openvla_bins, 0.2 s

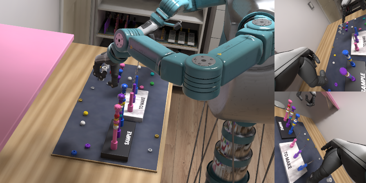R 8 -142 1767, -14 87 47, -93 5 -37, 71, tips 15 -12 123, 16 104 124, 7 43 74. L -102 -24 1461, -10 87 49, 68 42 -60, 16, tips 17 -25 106, 17 -69 107, 6 -44 74. Base. Camera 939, 10 -87 -49

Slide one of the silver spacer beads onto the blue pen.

120 133 137 130 114 120 141 128 137 128 128 121 129 128 128 128 123 132 140 130 110 118 43 128 128 128 128 128 128 128 128 128 128 128 128
